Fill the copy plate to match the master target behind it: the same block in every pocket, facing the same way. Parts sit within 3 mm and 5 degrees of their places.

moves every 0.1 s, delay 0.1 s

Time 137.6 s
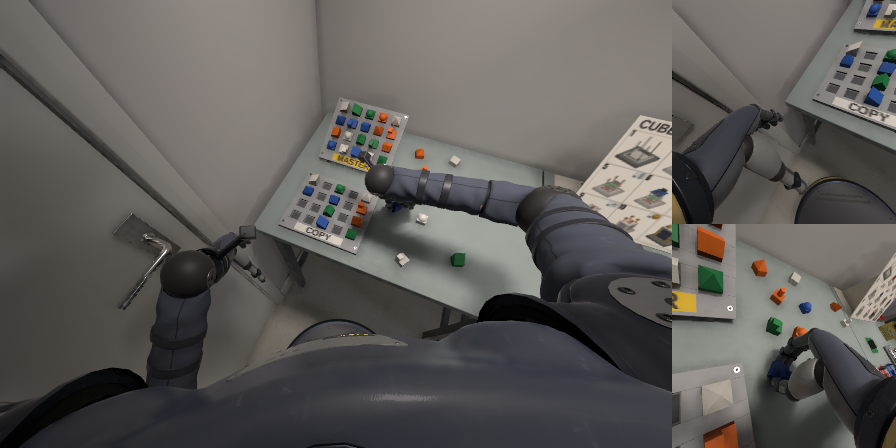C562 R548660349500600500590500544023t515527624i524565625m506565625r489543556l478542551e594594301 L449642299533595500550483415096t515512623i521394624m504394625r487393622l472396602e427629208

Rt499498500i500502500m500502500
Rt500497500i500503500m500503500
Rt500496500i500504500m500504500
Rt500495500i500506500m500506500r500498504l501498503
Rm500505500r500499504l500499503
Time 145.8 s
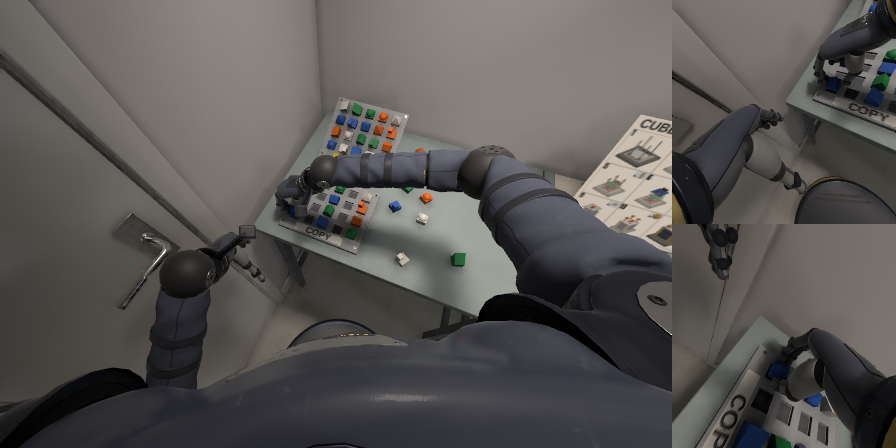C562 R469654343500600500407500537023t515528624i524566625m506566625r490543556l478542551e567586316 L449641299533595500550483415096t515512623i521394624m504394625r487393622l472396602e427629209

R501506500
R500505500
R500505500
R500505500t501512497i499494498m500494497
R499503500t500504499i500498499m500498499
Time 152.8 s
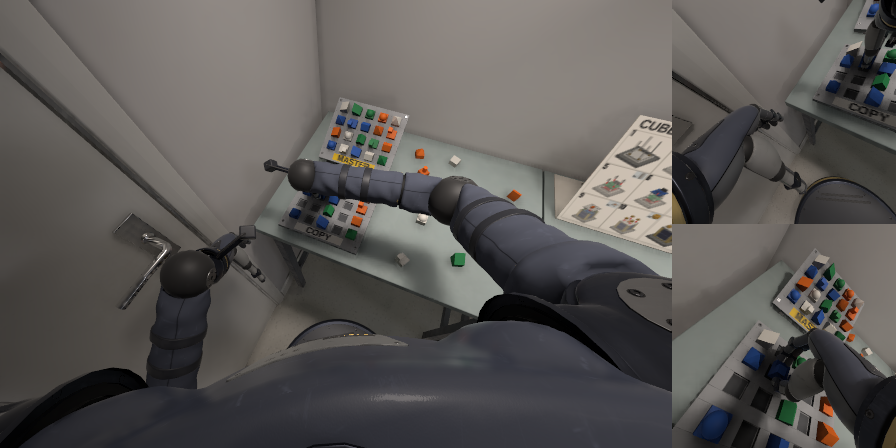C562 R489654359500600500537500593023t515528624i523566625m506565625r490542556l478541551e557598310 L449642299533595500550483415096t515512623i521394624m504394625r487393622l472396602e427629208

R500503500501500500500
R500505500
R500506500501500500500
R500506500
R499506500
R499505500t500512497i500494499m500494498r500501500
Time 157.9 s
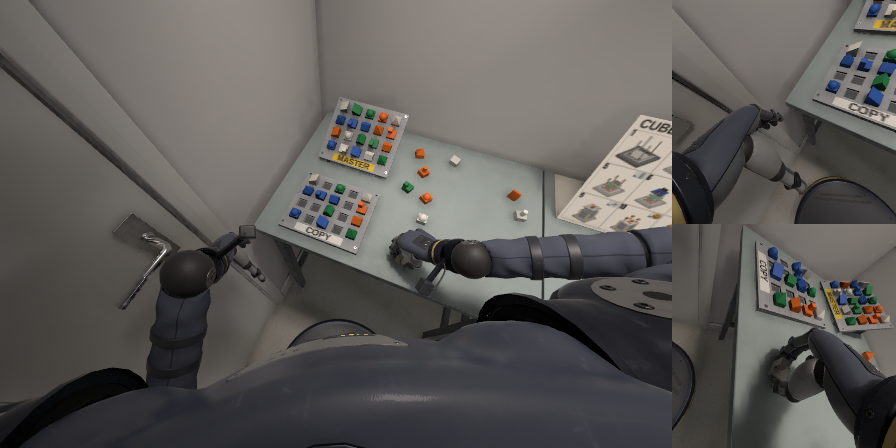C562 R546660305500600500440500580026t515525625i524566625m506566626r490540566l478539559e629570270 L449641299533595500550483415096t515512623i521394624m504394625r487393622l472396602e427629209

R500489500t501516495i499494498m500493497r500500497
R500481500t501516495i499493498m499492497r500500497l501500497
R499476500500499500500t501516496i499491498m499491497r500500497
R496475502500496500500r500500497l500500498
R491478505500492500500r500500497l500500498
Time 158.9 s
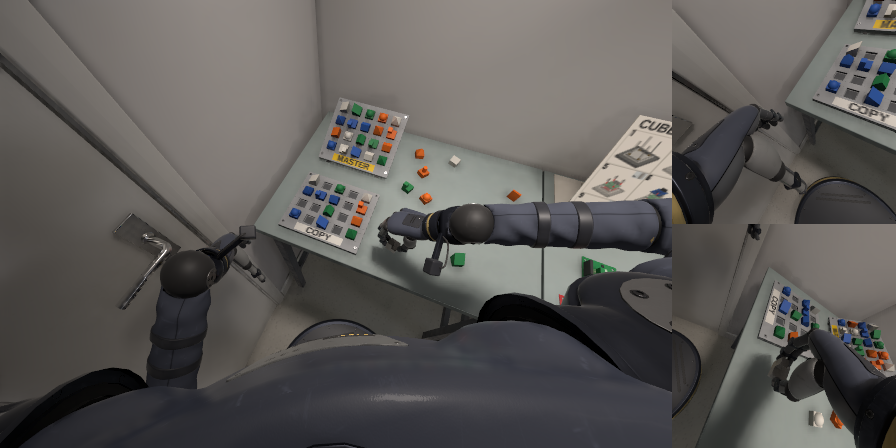C562 R533644311500600500413500549023t515527624i523566625m506565625r490540558l479541553e624566283 L449642299533595500550483415096t515512623i521394624m504394625r487393622l472396602e427629208

R462498518500465500500t501516495r500501499l500501498
R462499518500465500500
R462499518500466500500
R462499518500466500500t500516495r499501499
R462499517500465500500
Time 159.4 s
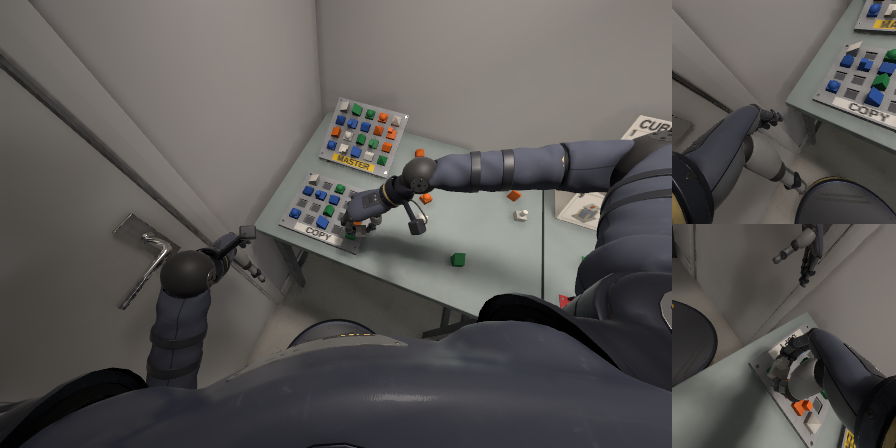C562 R512644322501600500401501486023t515527624i523566625m506565625r490541557l478542551e603566308 L449642299533595500550483415096t515512623i521394624m504394625r487393622l472396602e427629208

R462500517500465501500
R462500517500465501500
R462500517500465500500e436509522
R463500518500466500500e431505518
R466501516500470500500e434503511
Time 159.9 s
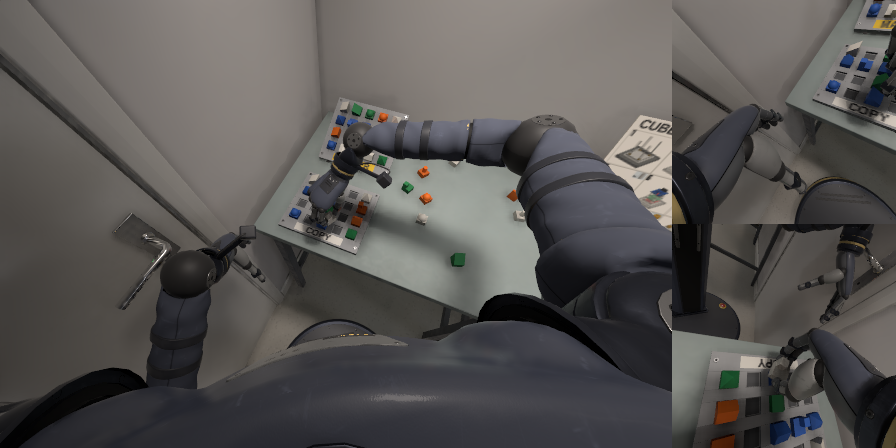C562 R492644332500600500431500427023t514527624i523565625m506565625r490542556l478542551e569572321 L449641299533595500550483415096t515512623i521394624m504394625r487393622l472396602e427629208

R471503514501474500500
R481505510501481500500
R489508506501489500500
R495513503501495500500
R499518501
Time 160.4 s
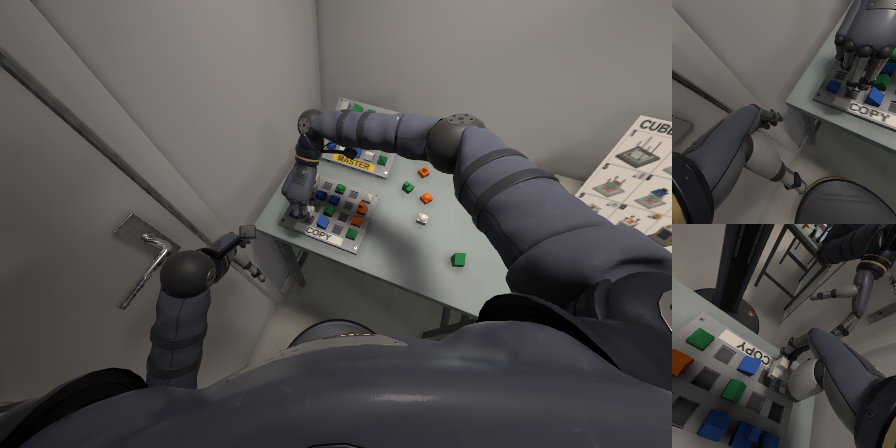C562 R480647338500600500462500407023t514527624i523565625m506565625r490542556l478542551e548575322 L449642299533595500550483415096t515512623i521394624m504394625r487393622l472396602e427629208

R501518500
R500514500
R500509500
R500505500
hold
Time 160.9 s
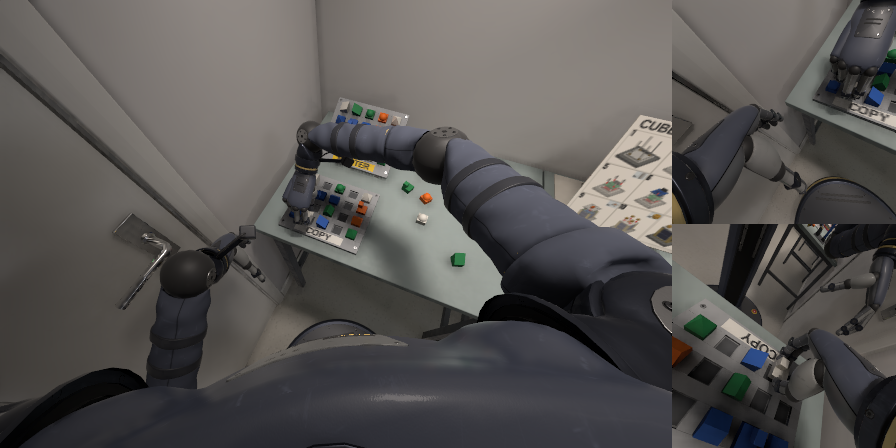C562 R480654338500600500463500407023t514527624i523565625m506565625r490542556l478542551e545579320 L449642299533595500550483415096t515512623i521394624m504394625r487393622l472396602e427629208

hold
hold
R501502500499500499500
R502505500499499498500
R501506500499499498500
R500506500
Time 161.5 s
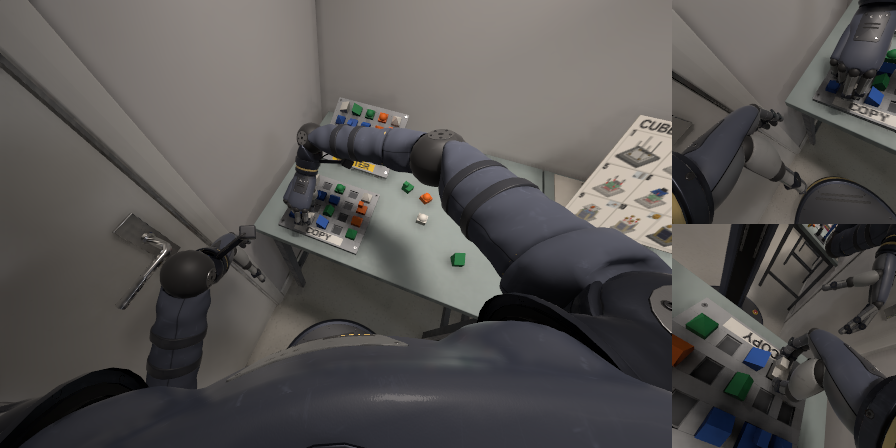C562 R480656338502600499463500407023t514527624i523565625m506565625r490542556l478542551e543580320 L449642299533595500550483415096t515512623i521394624m504394625r487393622l472396602e427629208

R500506500
R500505500t502512497i500495499m500494498r500501500
R500503499t501504499i500498499m500498499
Rt500499500i500501500m500501500r500499500
Rt500498500i500502500m500502500r500499500
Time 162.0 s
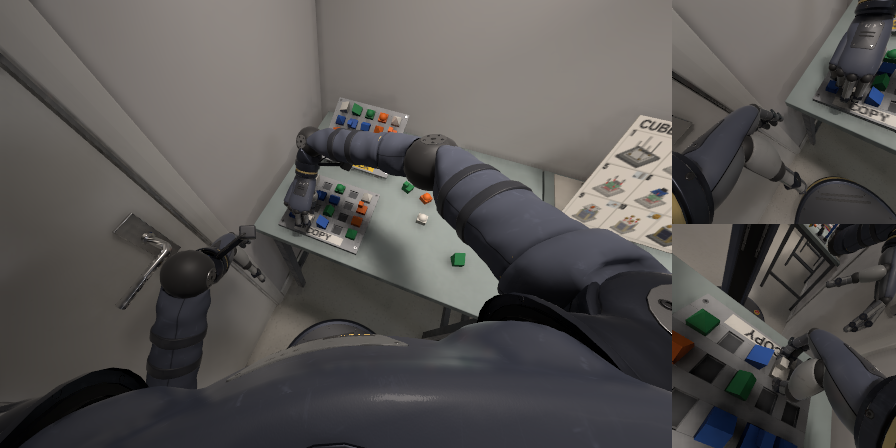C562 R480658338502600499463500407025t515526624i523566625m506565625r490543556l478542551e542581319 L449642299533595500550483415096t515512623i521394624m504394625r487393622l472396602e427629208

Rt500497500i500503500m500503500
Ri500503500m500503500
Rt500498500
Rt500498500m500502500
R500495499
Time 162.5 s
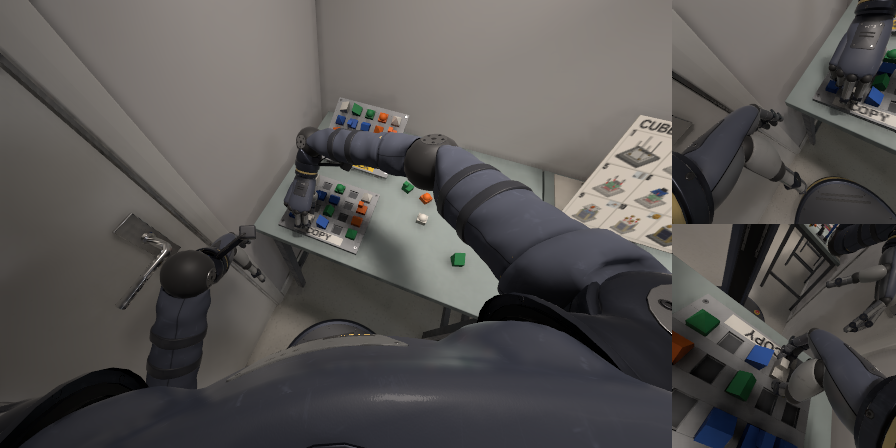C562 R480658338502600499463500407031t514524624i523570625m506569625r490542556l478542551e542581319 L449642299533595500550483415096t515512623i521394624m504394625r487393622l472396602e427629208

R500488499e506492504
R500479500m500501500r500500503l500499503e508486507
R502475500500501500500t500498500i500503500m500504500r500499504e511485507
R507476500500504500500i500504500l501498506
R515481501500509500500r500499506l500499504
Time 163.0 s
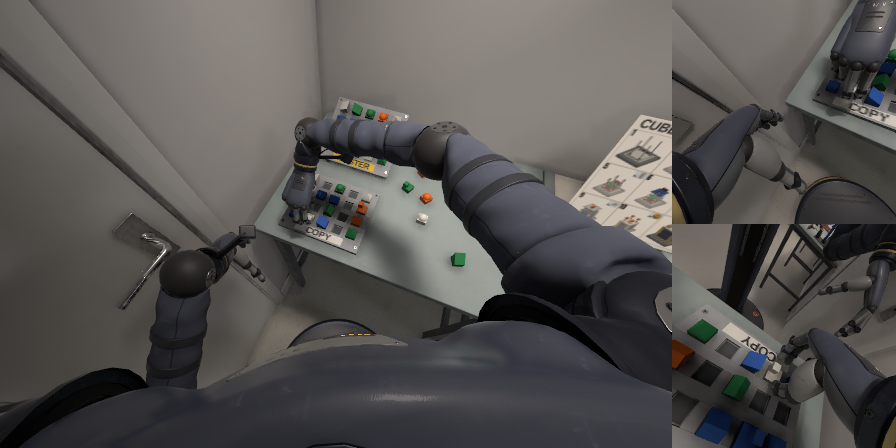C562 R481649337502600499462500407036t514521624i523572625m506572625r490541559l478541553e549575322 L449642299533594500550483415096t515512623i521394624m504394625r487393622l472396602e427629208

R530488501500516501500l500500503
R545493501500524501500r500500504l500500502e569493497
R557496500500530501500r500500502e579492489
R563498500500534501500l501500501e583490478
R565499500500535500500l501500501
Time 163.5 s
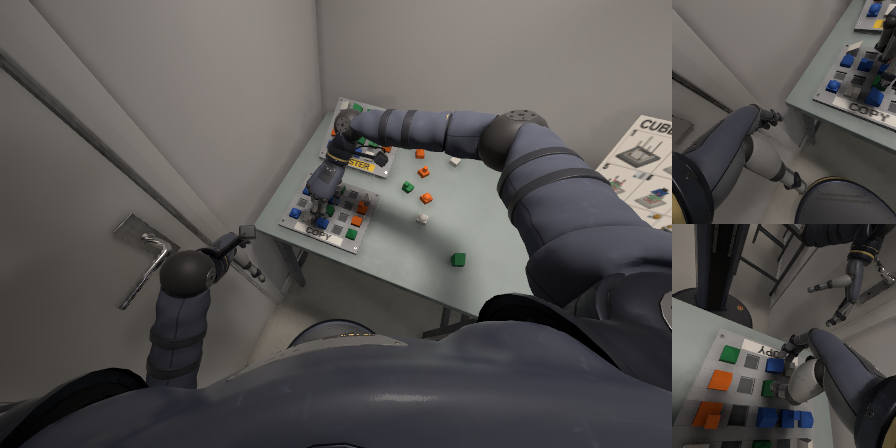C562 R503644337501600500428500431038t514521624i523574625m506574625r490540565l478540558e585570317 L449641299533594500550483415096t515512623i521394624m504394625r487393622l472396602e427629208

R565500500499535500500
R564500500500536501500
R565500500500536500500l500499501e558485452
R565501500500535500500e548482452
R563502501501534500500
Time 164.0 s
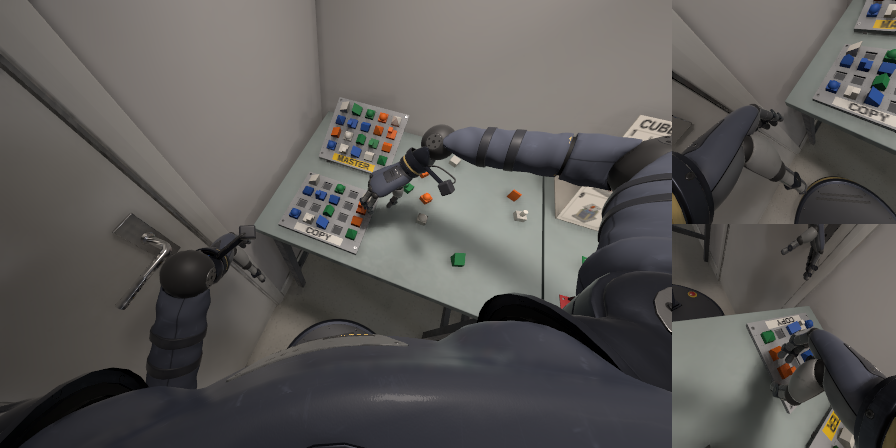C562 R539643337500600499400500493038t514520624i523574625m506574625r490540566l479539559e619563292 L449641299533594500550483415096t515512623i521394624m504394625r487393622l472396602e427629209

R558503500500531500500
R549505500500527500500
R535510501500519499500
R521514501500511499500
R509513501500505500500
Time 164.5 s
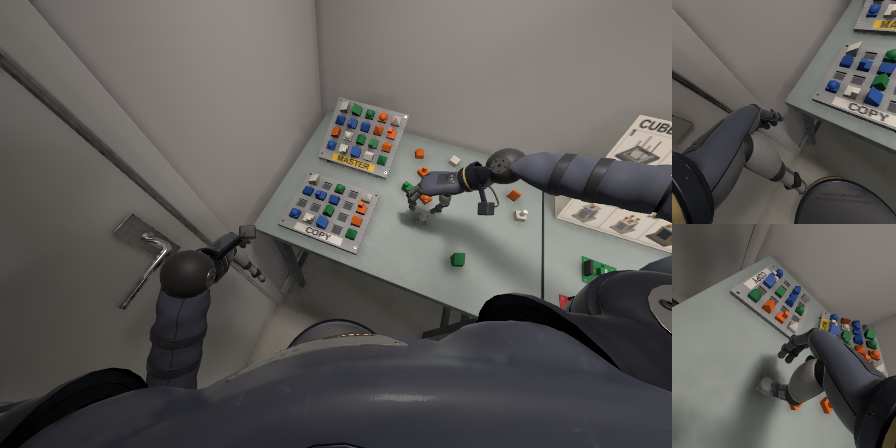C562 R565647337500600500409500540038t514520624i523574625m506574625r490540566l479539560e629559275 L449641299533595500550483415096t515512623i521394624m504394625r487393622l472396602e427629209

R502510500
R500506500
hold
hold
hold
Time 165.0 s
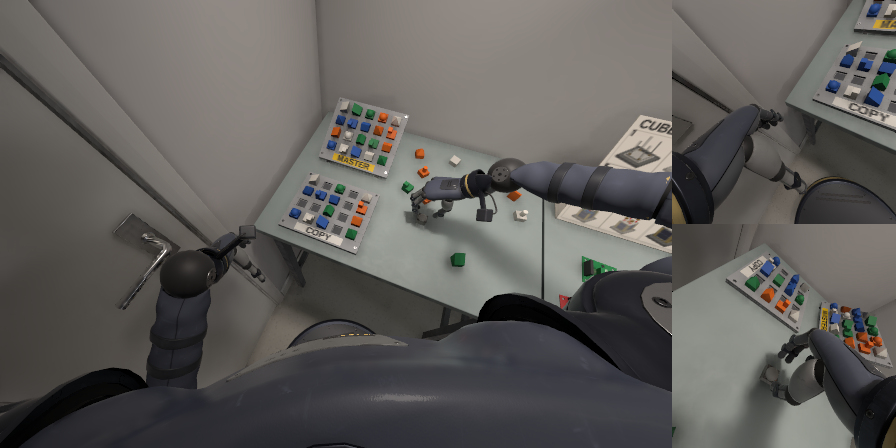C562 R566651337500600500410500543038t514520624i523574625m506574625r490540566l479539560e629560276 L449641299533595500550483415096t515512623i521394624m504394625r487393622l472396602e427629208

R499507500
R499514501
R500517501500499500500
R501516501t501503500i500496500m500496500
R500513500t501506500i500493500m500493500
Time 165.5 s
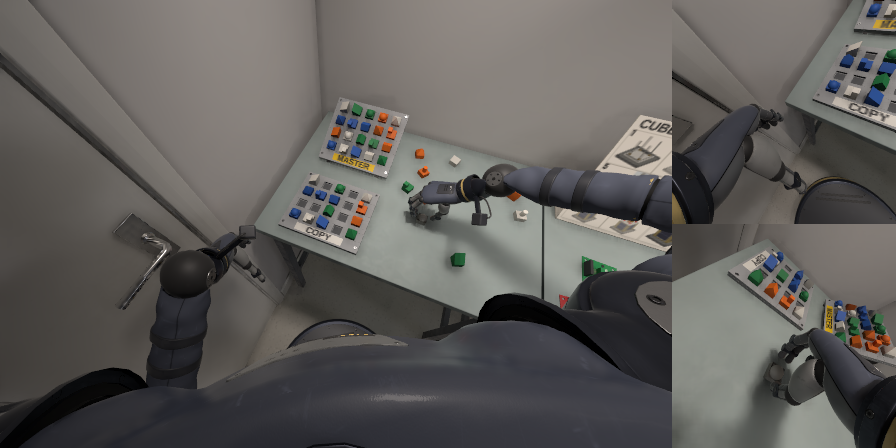C562 R566658337500600500409500542037t514521624i523573625m506573625r490540566l479539560e627563278 L449642299533595500550483415096t515512623i521394624m504394625r487393622l472396602e427629208

R500508500t501504500i500498500m500499500l500500499
Rt500501500i500498500m500498500l501500500
Rt500502500i500496500m500496500
Rm500496500
Rt500503500i500496500m500496500
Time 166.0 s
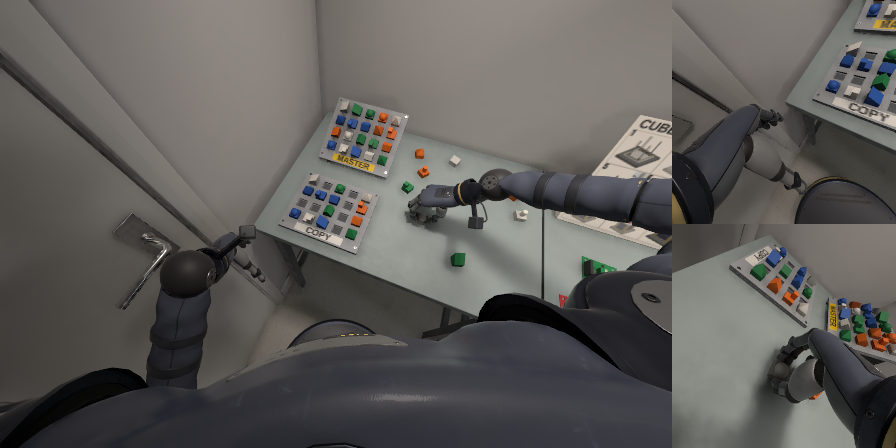C562 R566660337500600500409500542027t515525624i523567625m506567625r490540566l479539559e627564279 L449642299533595500550483415096t515512623i521394624m504394625r487393622l472396602e427629208

Ri500499500m500499500
Rt501510498i500496499m500497499r500501498l500501498
Rt502516496i499493498m500494497r500500497l500500497
R500495500m500493497r500500497l501500497
R500489500t501516496i499491498m500492497r500500497l501500497
R500481500r500500497
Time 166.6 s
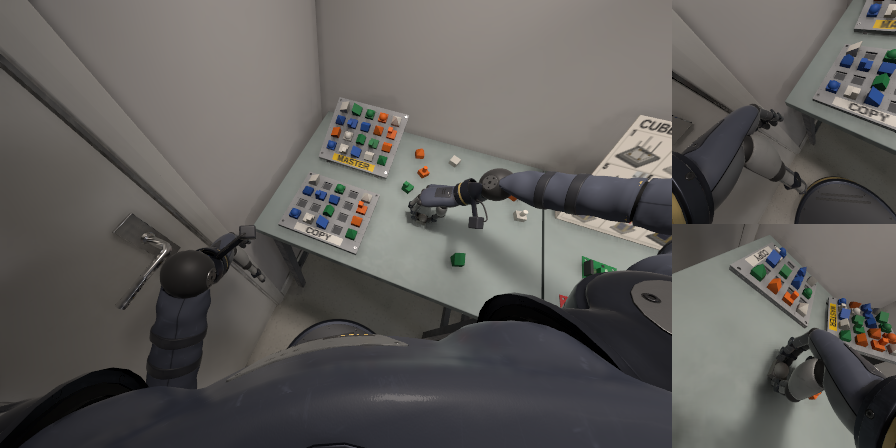C562 R566659337500600500409500542023t515527624i524566625m506565625r490540563l479539557e627564278 L449642299533595500550483415096t515512623i521394624m504394625r487393622l472396602e427629208

R499475499r500500497l500500498
R493475500r500500497l500500498
R485478502e500491503
R471484504r500501498l500501498
R457489506500499500500
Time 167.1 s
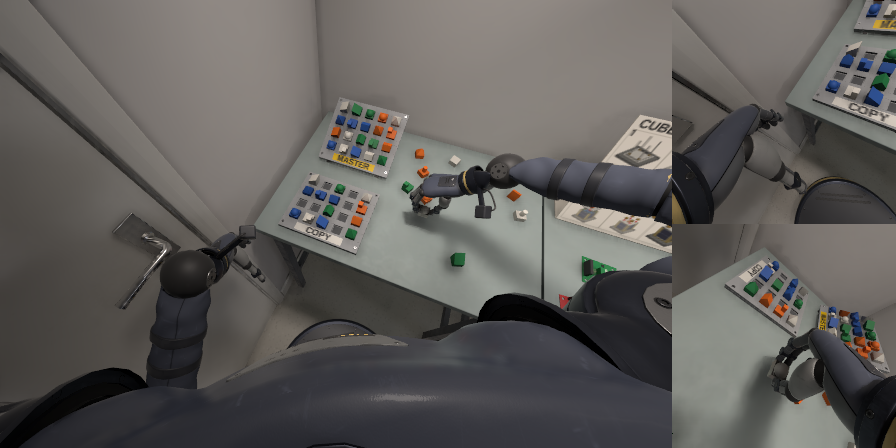C562 R561646338500600500409500542023t515527624i524565626m507565625r490540559l479539553e628559279 L449641299533595500550483415096t515512623i521394624m504394625r487393622l472396602e427629209

R447494506
R441496507500499500500t502516495r499501498l500501499
R438498507500499500500
R438499508500499500500e465508540
R438499508500499500500t502516496r500502499l500501499
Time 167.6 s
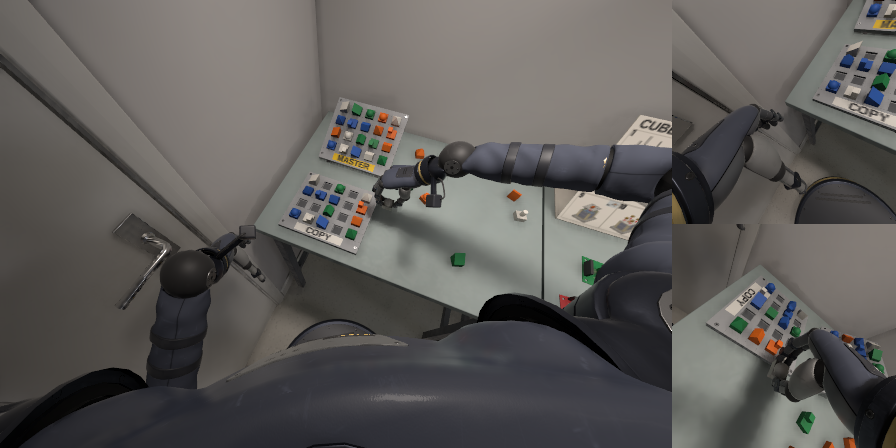C562 R531644342500600500408500540023t515527624i524565626m507565625r490541556l478541551e613564299 L449641299533595500550483415096t515512623i521394624m504394625r487393622l472396602e427629208

R438499507
R438500507501499500500
R440501507
R445501506500499501500e455508523
R453502505500499501500
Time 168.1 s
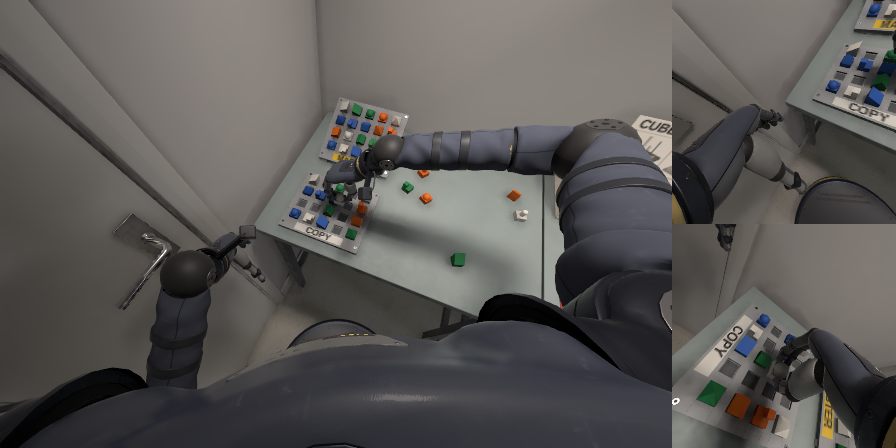C562 R497644347500600500408500538023t515527624i524565626m507565625r490543556l478542550e589570315 L449642299533595500550483415096t515512623i521394624m504394625r487393622l472396602e427629208

R467504504
R481508502
R492513502
R498517501
R500518499
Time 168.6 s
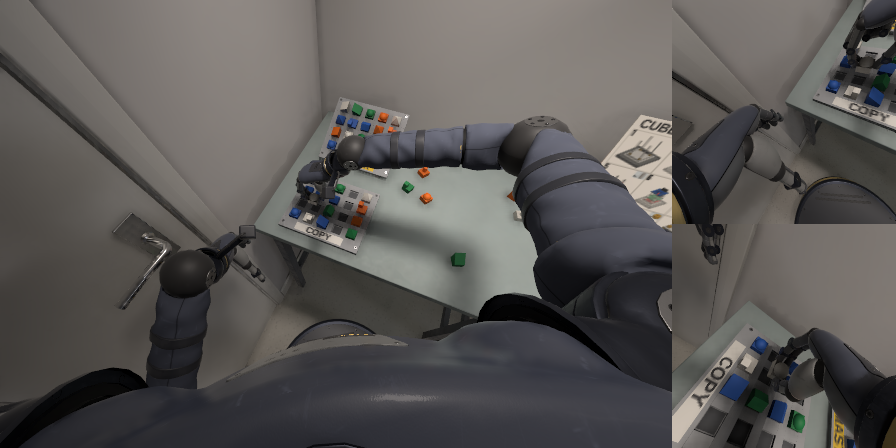C562 R484649349500600500407500537023t515527624i524565626m507565625r490543556l478542550e579574318 L449641299533595500550483415096t515512623i521394624m504394625r487393622l472396602e427629209

R500514500
R500509500
R501505500
hold
R500500500
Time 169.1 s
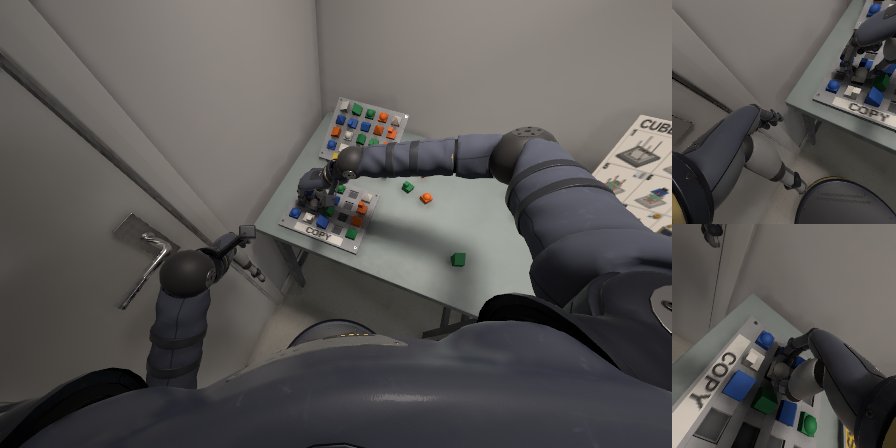C562 R484654349500600500407500537023t515527624i524565626m507565625r490543556l478542550e578577317 L449641299533595500550483415096t515512623i521394624m504394625r487393622l472396602e427629209

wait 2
R500502500499501500500
R501505501499503500500
R501506501499502501500
R500505500t503516495i498491497m499493498
R500505500500500500500
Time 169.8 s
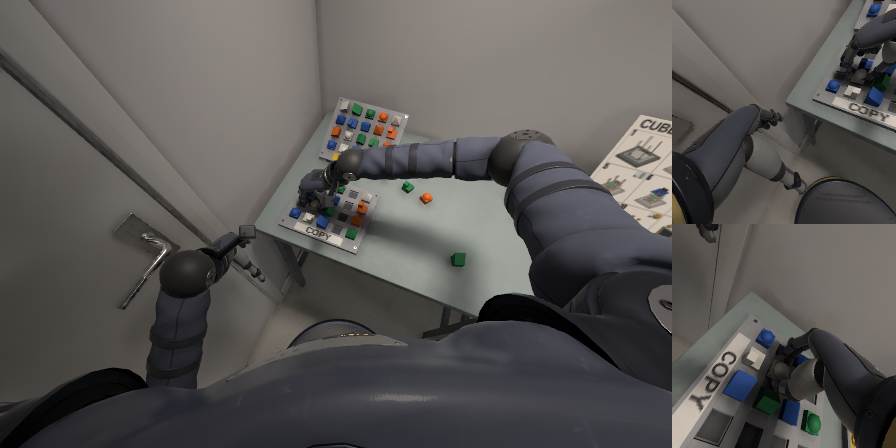C562 R484656349499600499408499540023t515527624i524565626m507565625r490543556l478542550e578578317 L449641299533595500550483415096t515512623i521394624m504394625r487393622l472396602e427629209

R500505500t502512497i499493498m499495499
Rt500504499i500498499m500498499
R499501500t499499500i501501500m501501500
Rt500498500i500502500m501503500
Rt500497500i500503500m500504500
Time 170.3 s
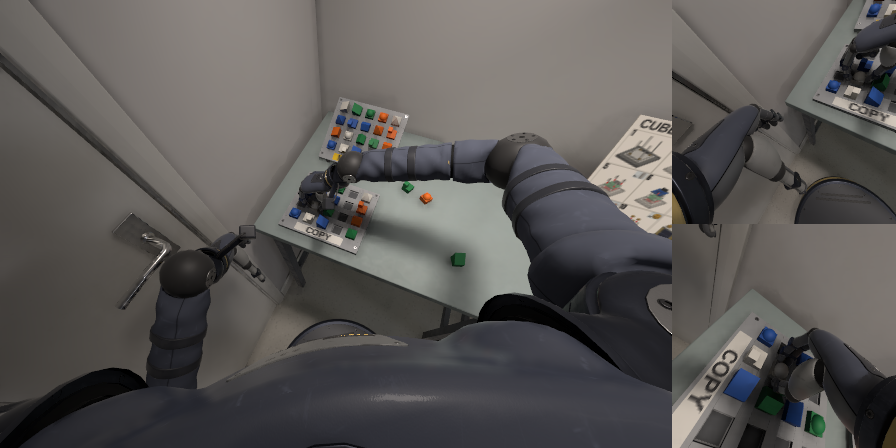C562 R484658349499600499408500540026t515525624i524566625m507566625r490543556l478542550e577579317 L449641299533595500550483415096t515512623i521394624m504394625r487393622l472396602e427629209

Ri500504500m500504500
Rt500498500
R500499500t500498500
R500494500
R500488500
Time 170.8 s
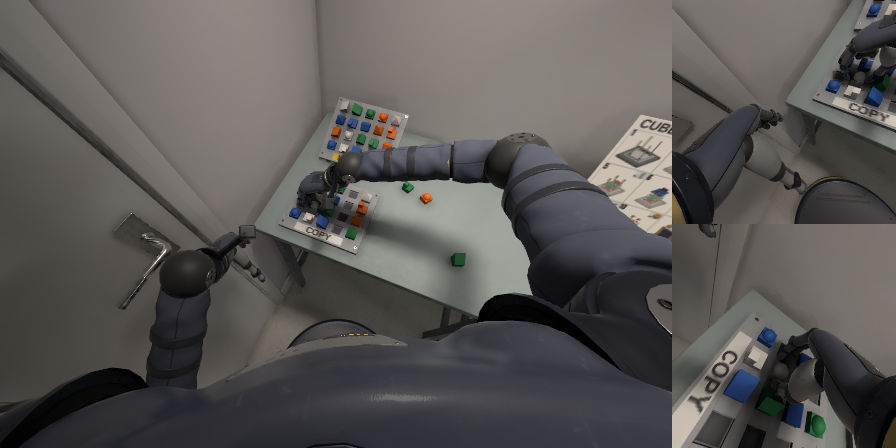C562 R484658349499600499408500540033t515523624i524570625m507570625r490543556l478542550e577579317 L449641299533595500550483415096t515512623i521394624m504394625r487393622l472396602e427629209

R500480500t500501500i500501500r500498504l500498503e504488503
R501475501500501500500t500498500i500504500m500503500r500499504l500499503e505484504
R506476502500503500500i500503500r500498507l501498506
R515481505500507500500l501499503
R529487511500513500500r500500503
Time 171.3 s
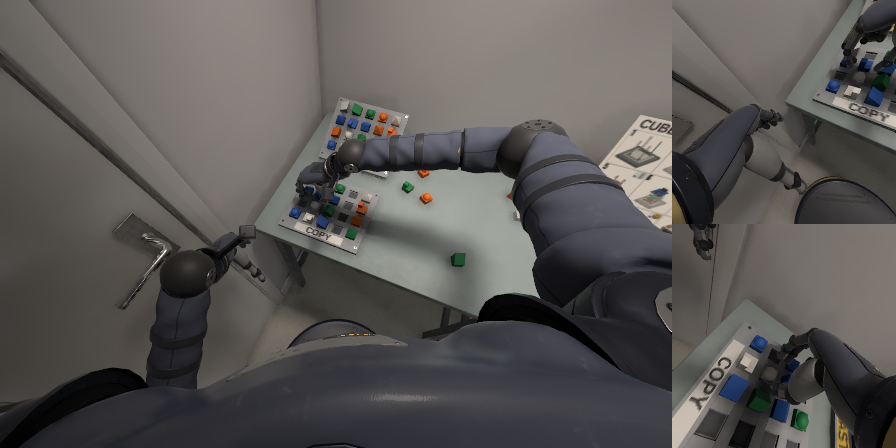C562 R486646350499600499410499543038t515521624i524574625m507573625r490541562l478540555e582573317 L449641299533594500550483415096t515512623i521394624m504394625r487393622l472396602e427629208

R542494516500519500500r500500502l500500502
R552498520500525500500r500500502
R558498523500528500500r500500502e535498481
R561499524500529499500r500500502l500500502
R561499524500529499500
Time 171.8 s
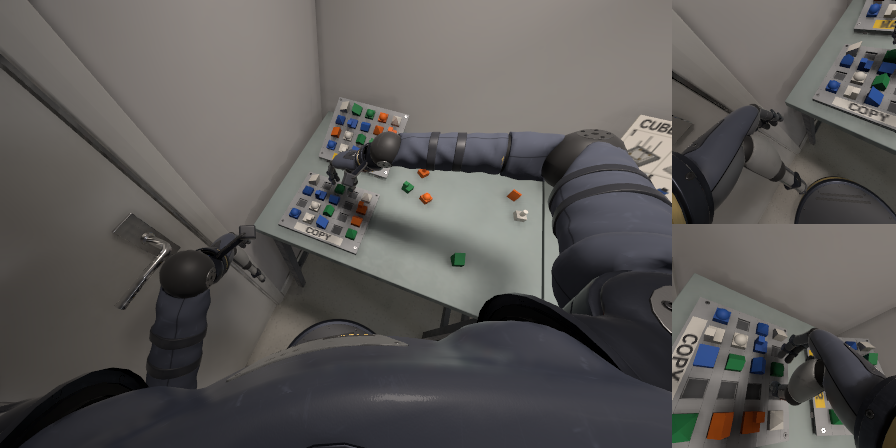C562 R512643360499600500436499577039t515520624i524574625m507573625r490541565l478540558e600572308 L449641299533595500550483415096t515512623i521394624m504394625r487393622l472396602e427629209

R561500524500529500500l501500501
R561500524500529500500e520496484
R561500524500529499500e516495487
R561500524500529499500e513496489
R560500524500529499500e510498491
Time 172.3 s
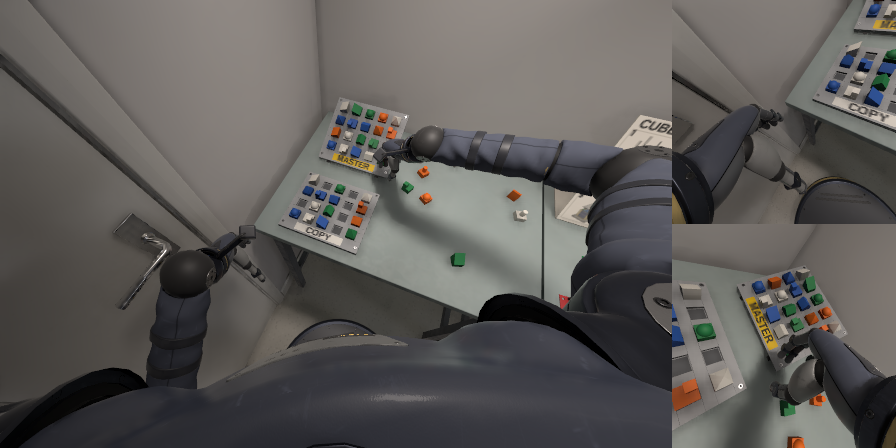C562 R546643372499600500487500599039t515520624i524574625m507573625r490541566l479539559e611570299 L449641299533595500550483415096t515512623i521394624m504394625r487393622l472396602e427629208

R560500524500529499500e506498494
R561501524500529499500e503498497
R561501524500529500500
R560501524500529500500
R559501523500528499500
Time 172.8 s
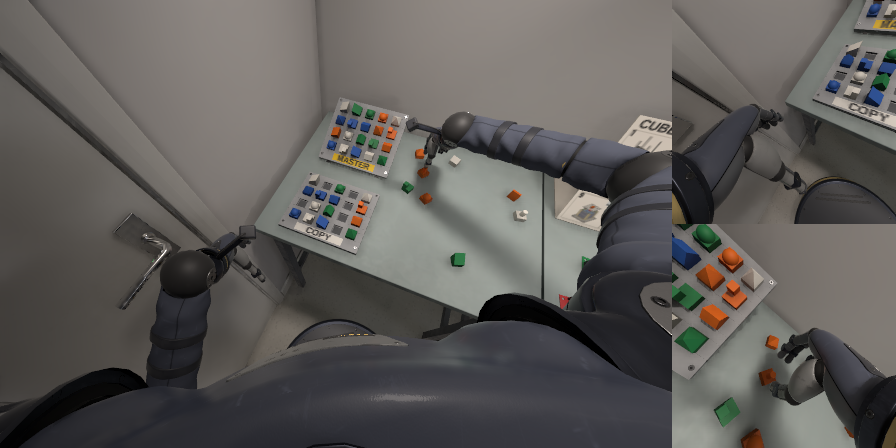C562 R581644385499600500542500591039t515520624i524574625m507573625r490541566l479539559e612570297 L449642299533595500550483415096t515512623i521394624m504394625r487393622l472396602e427629208

R554502522500525499500
R546505519500522499500e486502513
R531509513500516499500
R518512508500509499500
R508513504500504499500
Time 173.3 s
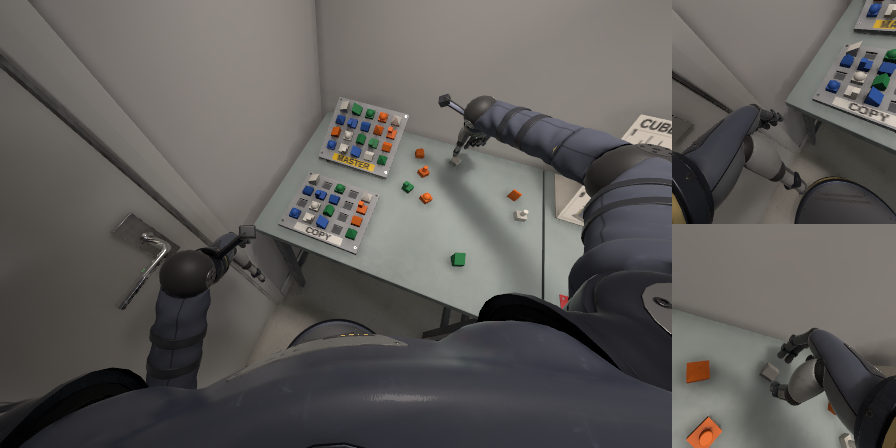C562 R605647394499600500574501567039t515520624i524574625m507573625r490541566l479539559e606573303 L449641299533595500550483415096t515512623i521394624m504394625r487393622l472396602e427629208

R502510501
R499506500
hold
hold
R500499500
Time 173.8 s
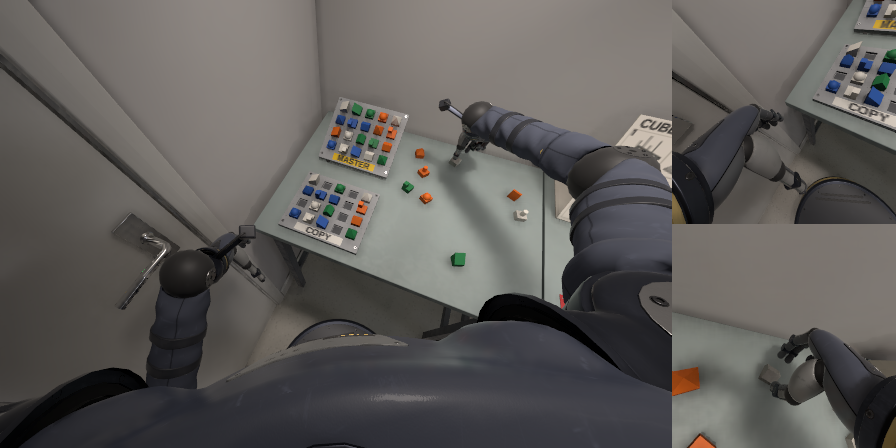C562 R607650395500600500575500566039t515520624i524574625m507573625r490541566l479539559e604574304 L449641299533595500550483415096t515512623i521394624m504394625r487393622l472396602e427629209

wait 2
R500507500
R500514500
R499517500
R499517500t500503500i500496500m500496500
R500513499t500510500i500495500m500495500
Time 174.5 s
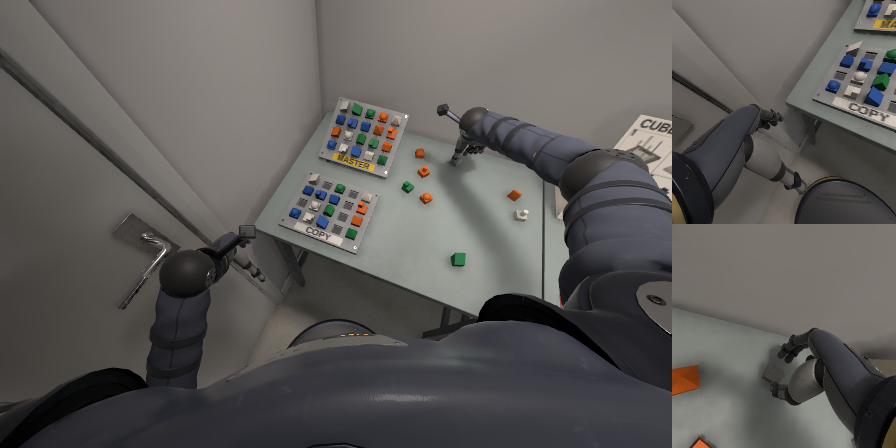C562 R606656395500600500575500566038t515520624i524574625m507573625r490541566l479539559e601578305 L449641299533595500550483415096t515512623i521394624m504394625r487393622l472396602e427629209

R500508499i500495500m500495500
Rt500503500i500495500m500495500
Rt500498500i500495500m500498500
Rt501504499i499497499m499498499r500500499
Rt501513497i499497499m499497499r500500497l500500497
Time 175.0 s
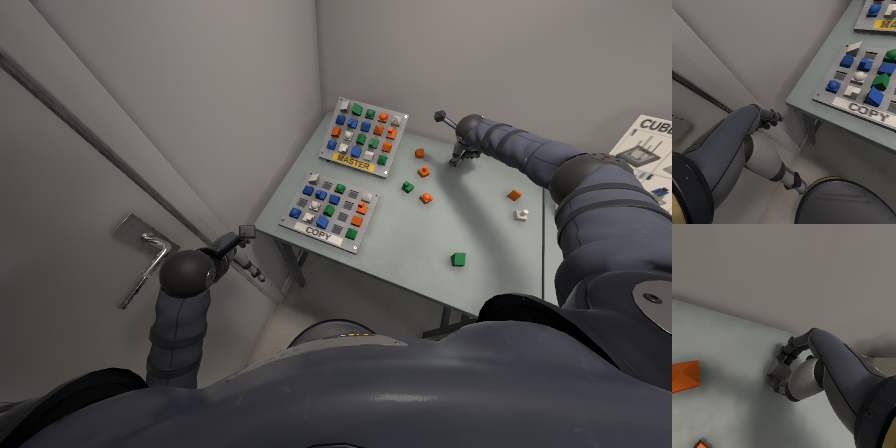C562 R607659395500600500575500566026t515526624i524567626m507567625r490541566l479539559e601579305 L449641299533595500550483415096t515512623i521394624m504394625r487393622l472396602e427629209

Rt502519495i499495498m500494497
R500495500t501516495r500500497
R500489500t501515496i499492498m500492497r500500497l501501498
R500481500i499491498r500500497l501501498
R499475499r500500497l500501498
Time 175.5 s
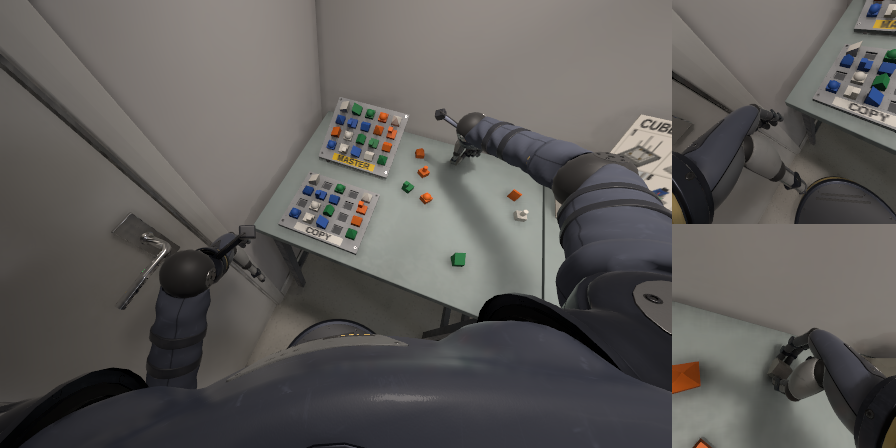C562 R606656395500600500575500566023t515529624i524568625m507567625r490541562l479540556e603577304 L449641299533595500550483415096t515512623i521394624m504394625r487393622l472396602e427629209

R495474496i499492498r500500497l500500498
R488478492500499500500
R476484485500497500500r500501497l500501498e513489492
R464489478500495500500e512491492
R455494471500494500500e510496492
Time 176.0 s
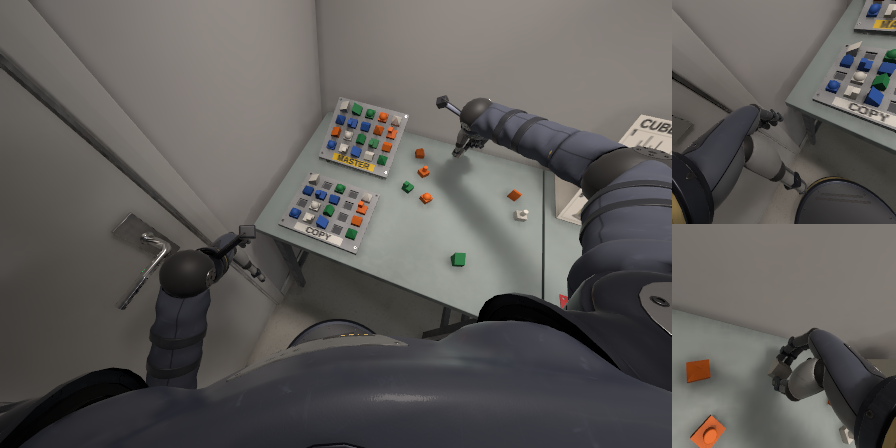C562 R598645390500600501573499568023t515529624i524567625m507567625r490541558l479541552e610571300 L449641299533595500550483415096t515512623i521394624m504394625r487393622l472396602e427629208

R450497467499493500500r499501499l500500499e506500494
R448499466499493501500e502502497
R446500466499493501500e498503501
R446501465499493500500e494506504
R446500466500493500500e490509506
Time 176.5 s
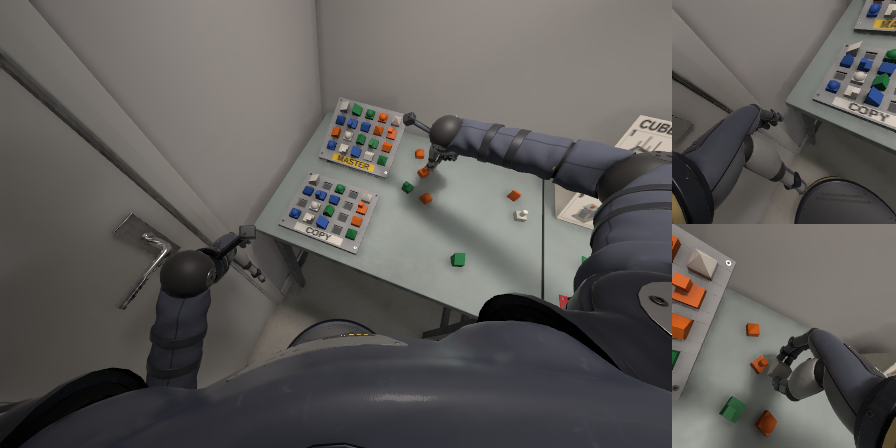C562 R573643374500600501565500576023t515529624i524567625m507567625r490542556l478542551e611572298 L449642299533595500550483415096t515512623i521394624m504394625r487393622l472396602e427629208

R447500466500493500500e486509509
R447501466499493500500e483510511
R447501466499493500500e479512513
R448500466499493501500e475513513
R448500466499493500500e471514514
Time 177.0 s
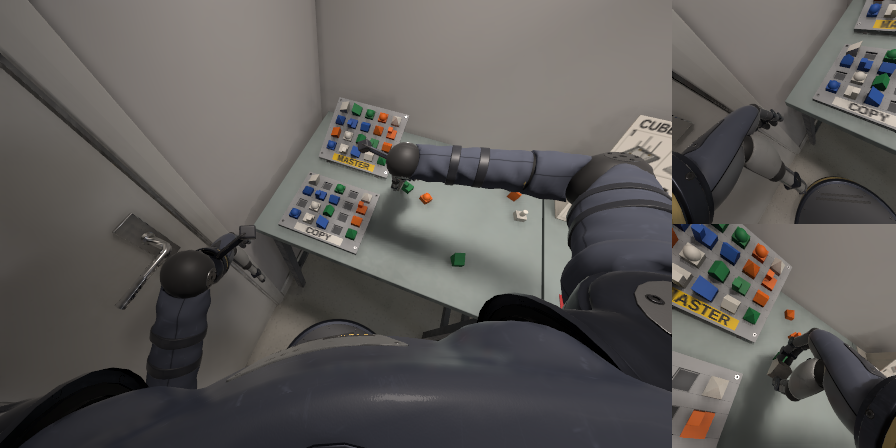C562 R544643356500600501554499584023t515529624i524567625m507567625r490542556l478541551e603577304 L449641299533595500550483415096t515512623i521394624m504394625r487393622l472396602e427629209

R447501466500493500500e466515515
R447501466500494500500
R449501467499494500500
R453502470499494500500
R460503474500494500500e464511507
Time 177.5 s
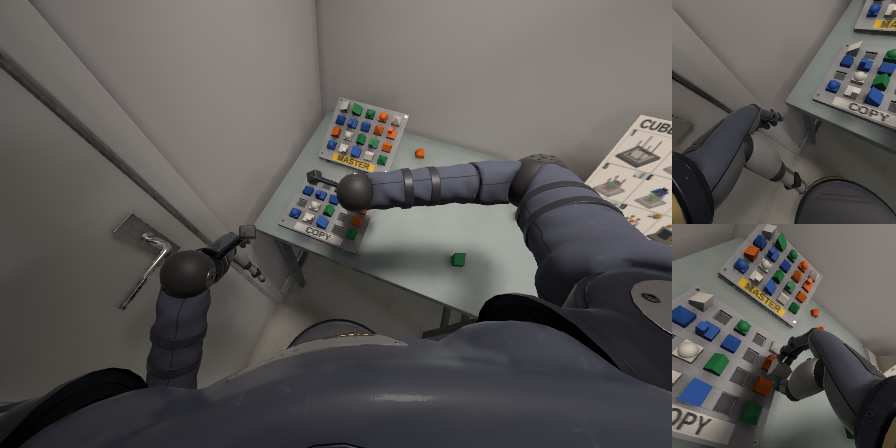C562 R515644338500600500543500590023t515529624i524567625m507567625r490542556l478541551e584586311 L449641299533595500550483415096t515512623i521394624m504394625r487393622l472396602e427629208

R472505482500496500500
R484508490500498500500
R493513495
R498517498
R500517500
